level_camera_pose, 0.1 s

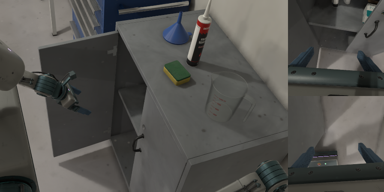R 435 1017 472, 0 100 0, 36 0 -93, 110. L -127 1146 970, 61 73 30, 44 0 -90, 110. Camera 1853, 8 74 67, 99 -11 0
R609754368500600500536500407110 L468787492561573530544500410110

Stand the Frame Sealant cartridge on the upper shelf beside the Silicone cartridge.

L470784492561572532547500412110
